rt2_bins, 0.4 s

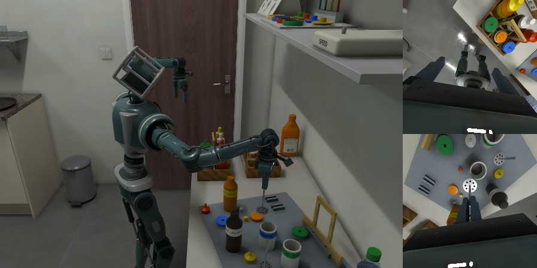R 303 -688 273, 0 1 -100, -79 -61 -1, 5. L 333 114 416, 0 0 -100, 0 -100 0, 110. Base. Camera -451 -1493 982, 45 79 -41, 86 -50 -1

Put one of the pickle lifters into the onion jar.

0 118 91 107 128 128 128 255 128 128 128 128 128 128 0 128 128 128
